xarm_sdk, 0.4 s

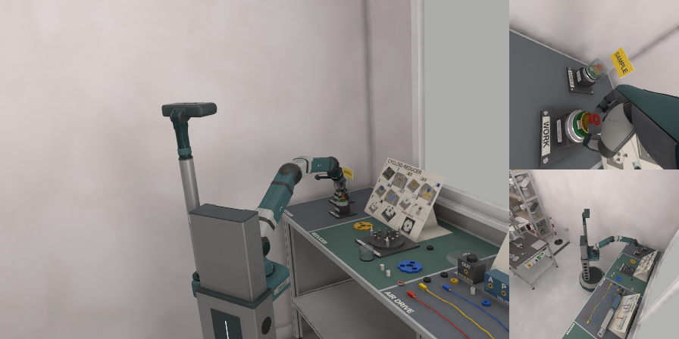R 803 -21 94, 2 -13 -99, 99 13 0, 6, tips 15 32 106, 18 61 107, 7 44 63. Base. Camera -1178 -960 906, 77 57 -28, 57 -82 -11
arm.set_servo_cartesian([803.2, -21.0, 94.3, 180.0, 7.3, 97.4])
arm.set_gripper_position(56)
arm.move_thumb(15.2, 31.6, 106.1)
arm.move_index(18.0, 61.4, 107.2)
arm.move_middle(6.6, 44.5, 63.1)
base.move(0.0, 0.0, 0.0)

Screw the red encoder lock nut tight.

arm.set_servo_cartesian([802.1, -20.7, 93.9, 179.9, -3.3, 82.7])
arm.set_gripper_position(0)
arm.move_thumb(19.6, 47.9, 97.4)
arm.move_index(21.8, 43.8, 97.7)
arm.move_middle(6.6, 44.5, 63.0)
